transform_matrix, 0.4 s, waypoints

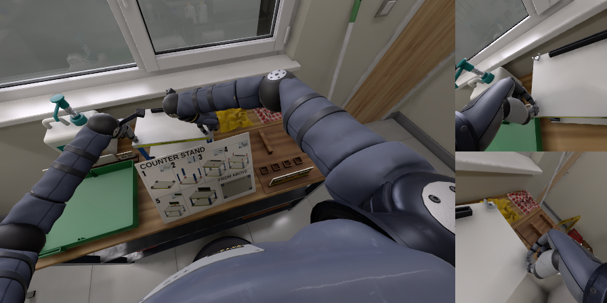R 591 -109 211, 1 0 -100, 20 -98 0, 5, tips 7 32 124, 16 59 125, 6 44 73, -9 41 65, -22 39 58. L 645 189 214, 2 -7 -100, -97 -23 0, 0, tips 19 -39 123, 16 -58 125, 7 -44 71, -10 -41 63, -21 -39 57. Base. Head -20 57. Camera 115 -24 771, 51 -19 -84, -34 -94 0
right matrix: 0.979 0.201 0.009 0.591 0.201 -0.979 0.002 -0.109 0.009 0.000 -1.000 0.211; gripper: 0.005; thumb: 0.007 0.032 0.124; index: 0.016 0.059 0.125; middle: 0.006 0.044 0.073; ring: -0.009 0.041 0.065; little: -0.022 0.039 0.058
left matrix: 0.229 -0.973 0.016 0.645 -0.971 -0.230 -0.071 0.189 0.073 0.001 -0.997 0.214; gripper: 0.000; thumb: 0.019 -0.039 0.123; index: 0.016 -0.058 0.125; middle: 0.007 -0.044 0.071; ring: -0.010 -0.041 0.063; little: -0.021 -0.039 0.057
base: 0.000 0.000 0.000
head: -0.350 0.994

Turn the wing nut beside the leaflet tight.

right matrix: 0.928 -0.373 -0.003 0.592 -0.373 -0.928 -0.002 -0.112 -0.002 0.003 -1.000 0.211; gripper: 0.002; thumb: 0.015 0.034 0.124; little: -0.021 0.039 0.058
left matrix: 0.038 -0.999 0.002 0.647 -0.999 -0.038 -0.028 0.191 0.028 -0.001 -1.000 0.212; thumb: 0.016 -0.038 0.123; index: 0.016 -0.056 0.125; middle: 0.007 -0.044 0.068; ring: -0.010 -0.041 0.060; little: -0.021 -0.039 0.055
head: -0.349 0.994
